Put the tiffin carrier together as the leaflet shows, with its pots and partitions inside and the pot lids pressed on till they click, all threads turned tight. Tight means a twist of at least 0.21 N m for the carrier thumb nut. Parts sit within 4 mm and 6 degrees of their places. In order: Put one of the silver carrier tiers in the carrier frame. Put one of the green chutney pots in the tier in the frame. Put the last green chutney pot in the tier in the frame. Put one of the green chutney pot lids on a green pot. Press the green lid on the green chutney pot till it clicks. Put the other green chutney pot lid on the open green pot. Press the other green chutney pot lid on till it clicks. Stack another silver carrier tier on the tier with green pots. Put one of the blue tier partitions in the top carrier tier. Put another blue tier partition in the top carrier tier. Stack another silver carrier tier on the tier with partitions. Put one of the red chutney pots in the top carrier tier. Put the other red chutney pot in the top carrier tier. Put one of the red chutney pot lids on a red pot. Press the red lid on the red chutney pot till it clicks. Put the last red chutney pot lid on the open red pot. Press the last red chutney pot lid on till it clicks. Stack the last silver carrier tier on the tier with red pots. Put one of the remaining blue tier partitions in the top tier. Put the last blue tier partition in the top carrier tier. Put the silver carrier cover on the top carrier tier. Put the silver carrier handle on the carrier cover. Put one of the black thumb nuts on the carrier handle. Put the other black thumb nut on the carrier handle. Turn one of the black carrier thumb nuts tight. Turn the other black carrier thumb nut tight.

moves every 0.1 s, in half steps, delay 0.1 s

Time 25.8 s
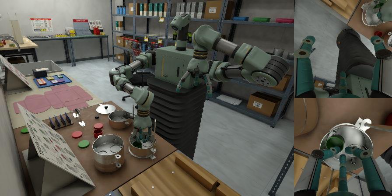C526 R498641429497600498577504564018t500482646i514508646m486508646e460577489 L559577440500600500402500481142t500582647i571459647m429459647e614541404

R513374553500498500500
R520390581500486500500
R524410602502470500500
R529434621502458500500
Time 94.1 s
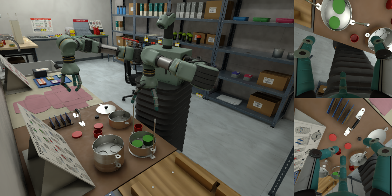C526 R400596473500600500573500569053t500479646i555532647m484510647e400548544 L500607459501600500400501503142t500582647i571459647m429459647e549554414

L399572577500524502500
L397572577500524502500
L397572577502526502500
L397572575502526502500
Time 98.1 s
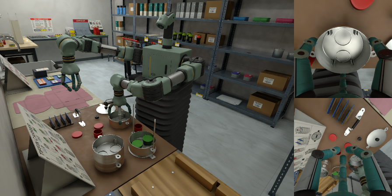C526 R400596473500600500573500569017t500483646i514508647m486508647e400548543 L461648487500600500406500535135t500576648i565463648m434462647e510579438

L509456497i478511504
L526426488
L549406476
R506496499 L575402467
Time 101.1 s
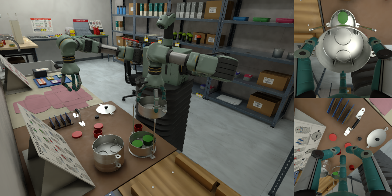C526 R400596473500600500573500569017t500483646i514508647m486508647e400548543 L508596438500600500406500534135t500576648i564463648m434462647e574543413

L451504457
L458506462500502500500
L466510472
L481512482t499485503i480510503m524513504
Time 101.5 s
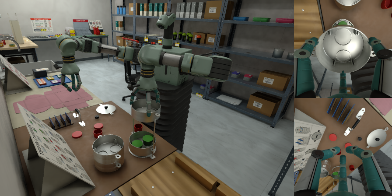C526 R400596473500600500573500569017t500483646i514508647m486508647e400548543 L500598431500600501407500536135t500576648i564463648m434462647e568543413

L491516492
L500518498
L502520500
hold
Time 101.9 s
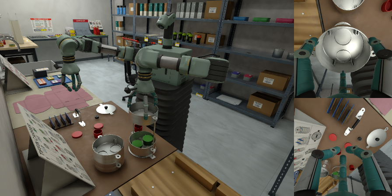C526 R400596473500600500573500569017t500483646i514508647m486508647e400548543 L499601430500600500407500536135t500576648i564463648m434462647e567545412

L502506502
hold
hold
hold
hold
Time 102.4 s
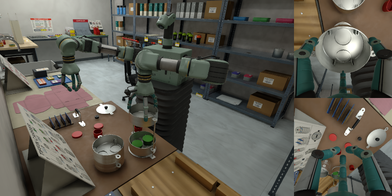C526 R400596473500600500573500569017t500483646i514508647m486508647e400548543 L499602430500600500407500536135t500576648i564463648m434462647e567546412

L504528501
L504562501
L504598501
L502612500
L502616500
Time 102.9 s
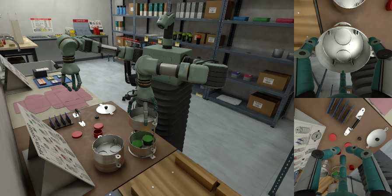C526 R400596473500600500573500569017t500483646i514508647m486508647e400548543 L499613430500600500407500536135t500576648i564463648m434462647e567554411

L502610502e495582493
L504590503
L503566505
L504536503
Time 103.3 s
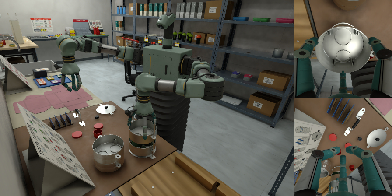C526 R400596473500600500573500569017t500483646i514508647m486508647e400548543 L499630430500600500407500536135t500576648i564463648m434462647e566565410

Lt499485503m524514504
Lt499485503
Lt499485503
Lt499485503
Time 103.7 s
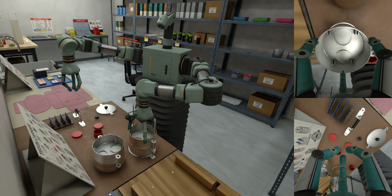C526 R400596473500600500573500569017t500483646i514508647m486508647e400548543 L499634430500600500407500536135t500576648i564463648m434462647e566567410

Lt499485503
R497512506 Lt499493502i490505503m512507503
R484538511504502503500 L502498500500500500500t500499500i500500501m500500501
R470568519505504505500 L502496500t500501500i501499500m499499500
R459592523507506507500 Lt500503500i502499500m498499500
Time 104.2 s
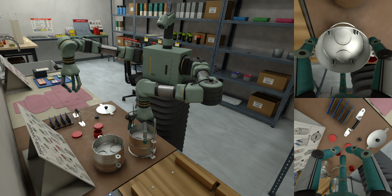C526 R398601474499600501573500568017t500483646i514508647m486508647e400550544 L499634430500600500407500536139t500577647i566462648m432461647e566567410

R453604526507506507500 L502482500t500503500i502499500
R450608528509504508500 L502456500500498500500
R450608528509504508500 L508426487500494500500
R452608528509504508500 L519402463500486500500t500501500m499500500
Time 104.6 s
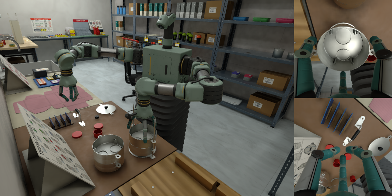C526 R389619479495600506575500566017t500483646i514508647m486508647e398559546 L499629430500600500406500535142t500580647i568460648m431460647e567563410

R454604528507506507500 L532400433500480500500t500501500i501499500m499499500
R457598525507506507500 L543410408500476500500t500501500i502499500m498499500
R468574519505504507500 L550426391500476500500i502499499
R482544511 L556438382500476500500
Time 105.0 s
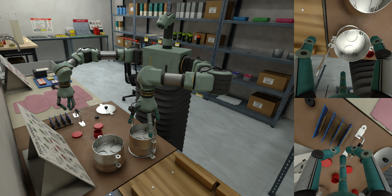C526 R382636483492599511577499564017t500483646i514508647m486508647e398567546 L505614417500600500403500524142t500581647i570459647m429459647e575554410

L557444376500476500500
L557446376500474500500
L557446376498474500500
L556446378498474500500
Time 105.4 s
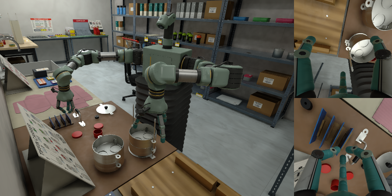C526 R381638483491599511577500564017t500483646i514508647m486508647e397568546 L513605396500600501400500510142t500581647i570459647m429459647e583549411

L554448382498476500500
L550452389498478500500
L540460414498484500500
L525476450498490500500
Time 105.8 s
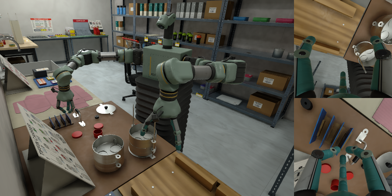C526 R381638483491599511577500564017t500483646i514508647m486508647e397568546 L521598378500600500400500497142t500581647i570459647m429459647e583545412

hold
hold
hold
hold
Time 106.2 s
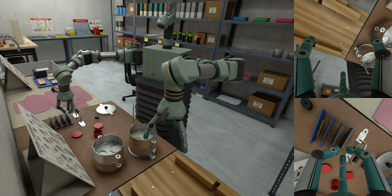C526 R381638483491599511577500564017t500483646i514508647m486508647e397568546 L523596375500600500400500495142t500581647i570459647m429459647e583544413

hold
hold
R500498502 L500498502
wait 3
R503514505
R503534505500502500500
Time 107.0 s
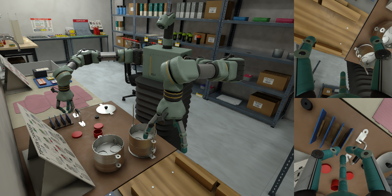C526 R381638483491599511577500564017t500483646i514508647m486508647e397569546 L522596375500600500400500495142t500581647i570459647m429459647e583544413

R503550505
R502554502
R502546502
R502536502
